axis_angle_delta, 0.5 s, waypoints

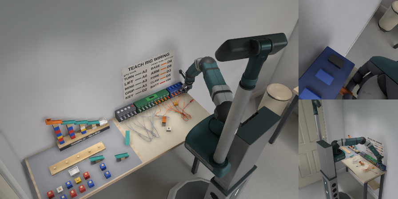R 614 -297 33, 27 51 -82, -9 -83 -55, 0, tips 16 36 106, 18 56 108, 6 44 64. Base. Camera -348 838 1449, 53 -45 -71, -63 -77 1

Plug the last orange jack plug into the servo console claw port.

position: -1.1 -0.7 1.3; rotation: -0.06 -0.02 -1.00 0.9; gripper: 0.3; thumb: 0.0 -0.3 0.1; index: 0.0 0.2 0.0; middle: 0.0 0.0 0.0
base: 0.0 0.0 0.0
